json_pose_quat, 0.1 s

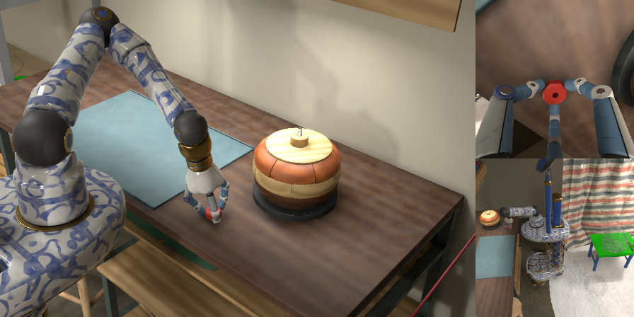R 405 -134 22, 19 -7 -98, 46 -87 15, 37, tips 0 -27 146, 23 13 146, -24 13 146. Base. Camera -410 -944 918, 63 56 -54, 67 -74 1
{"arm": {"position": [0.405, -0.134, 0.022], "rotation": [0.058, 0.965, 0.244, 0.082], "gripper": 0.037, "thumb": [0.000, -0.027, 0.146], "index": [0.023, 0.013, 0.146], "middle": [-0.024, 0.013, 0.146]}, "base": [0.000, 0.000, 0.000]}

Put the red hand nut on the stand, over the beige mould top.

{"arm": {"gripper": 0.020, "thumb": [0.000, -0.013, 0.140], "index": [0.006, 0.003, 0.137], "middle": [-0.006, 0.003, 0.137]}}
